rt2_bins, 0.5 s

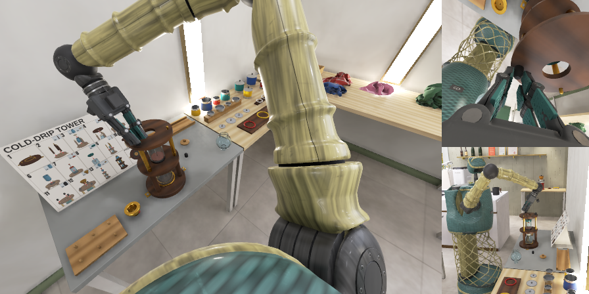R 597 -114 332, -48 -19 -85, 38 -93 0, 18. Camera 112 -54 671, 56 -47 -68, -64 -77 0

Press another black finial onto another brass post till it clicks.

0 129 129 132 128 128 128 255
